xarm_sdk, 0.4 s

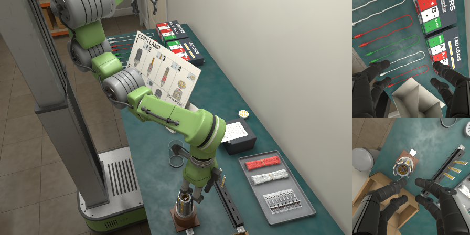R 270 -586 975, 0 0 -100, 82 57 0, 14, tips 18 -15 147, 18 15 147, -18 15 146, -18 -15 146. L 369 437 1039, 8 -7 -99, 92 -39 10, 80, tips 18 48 147, 18 -48 147, -18 -48 147, -18 48 147. Base. Camera 100 -925 1656, 21 66 -72, 95 -31 -1
right.set_servo_cartesian([270.4, -586.4, 975.4, -179.9, 0.1, 124.7])
right.set_gripper_position(92)
right.move_thumb(18.4, -14.8, 146.7)
right.move_index(18.4, 14.8, 146.7)
right.move_middle(-18.4, 15.1, 146.3)
right.move_ring(-18.4, -14.6, 146.4)
left.set_servo_cartesian([369.4, 436.7, 1039.4, 174.5, 1.7, 67.1])
left.set_gripper_position(539)
left.move_thumb(18.4, 48.3, 147.0)
left.move_index(18.4, -47.6, 146.9)
left.move_middle(-18.4, -47.6, 146.9)
left.move_ring(-18.4, 47.6, 146.9)
base.move(0.0, 0.0, 0.0)

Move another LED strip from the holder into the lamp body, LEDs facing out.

right.set_servo_cartesian([364.1, -550.5, 940.1, -179.9, 0.2, 99.8])
right.move_thumb(18.4, -14.9, 146.7)
right.move_index(18.4, 15.2, 146.7)
right.move_middle(-18.4, 15.3, 146.3)
right.move_ring(-18.4, -15.4, 146.3)
left.set_servo_cartesian([370.2, 436.6, 1039.1, 174.6, 1.7, 67.1])
left.set_gripper_position(541)
left.move_thumb(18.4, 48.5, 147.0)
left.move_index(18.4, -48.4, 146.9)
left.move_middle(-18.4, -48.4, 146.9)
left.move_ring(-18.4, 48.4, 146.9)
base.move(0.2, -0.1, 0.0)
